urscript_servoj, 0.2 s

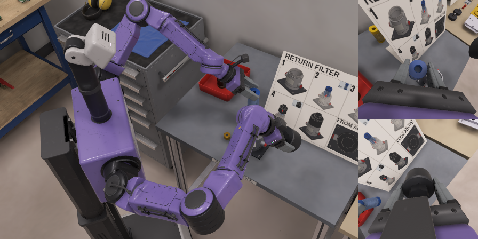R joints 124 47 65 105 63 71 -131, 611 -178 216, 61 7 -79, -8 -99 -15, 76. L joints 134 30 51 108 67 46 55, 600 62 205, 68 -24 -69, -34 -94 -1, 45. Torso joints 770. Base. Camera 183 -886 1269, 8 65 -75, 96 -26 -11
servoj([2.1684, 0.8181, 1.1294, 1.8316, 1.0914, 1.2415, -2.2875]) # right
rq_move(48) # right
servoj([2.3442, 0.5229, 0.8890, 1.8874, 1.1610, 0.7975, 0.9568]) # left
rq_move(133) # left
set_torso([0.770])
set_base([0.000, 0.000, 0.0000])

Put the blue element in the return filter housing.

servoj([2.1693, 0.8192, 1.1298, 1.8337, 1.0905, 1.2417, -2.2866]) # right
rq_move(74) # right
servoj([2.3248, 0.4051, 0.9626, 1.8757, 1.1845, 0.7835, 0.9793]) # left
rq_move(160) # left
set_base([0.000, 0.000, 0.0002])
